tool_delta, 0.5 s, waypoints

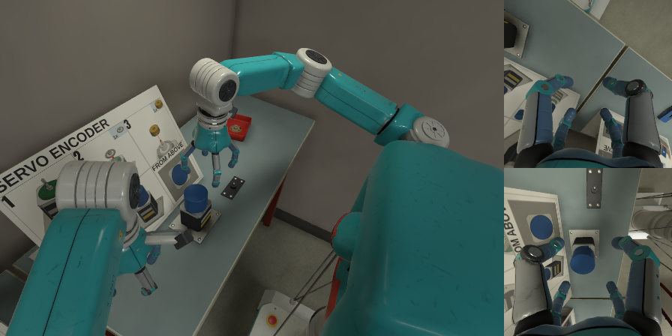R -34 460 466, 0 100 -1, 33 0 -94, 90, tips 0 -51 123, 52 0 123, 0 52 123, -51 0 123. L -135 471 204, 0 100 0, 78 0 -63, 60, tips 0 37 123, 37 0 123, 0 -36 123, -36 0 123. Base. Camera 644, 10 69 71, 99 -14 0

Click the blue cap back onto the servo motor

R580467470500500500499t500500500i500500500m500500500r500500500 L500500500500500500501t500500500i501500499m500500500r500500500 B500500500
